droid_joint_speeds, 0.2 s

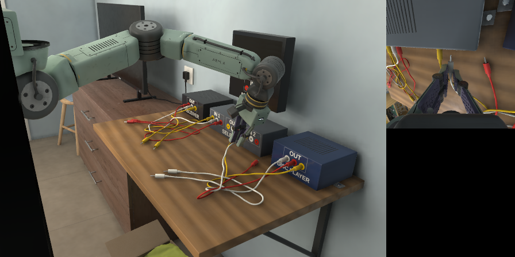R joints -17 105 103 83 -95 -99 -60, 770 -137 60, 3 39 -92, -5 -92 -39, 11. Torso joints 618. Base. Camera 148 -783 458, 53 76 -38, 83 -56 2

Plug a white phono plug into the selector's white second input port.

[0.00, -0.02, 0.01, -0.02, 0.02, 0.01, 0.02, 1.00, 0.000, 0.000, 0.000, 0.00]
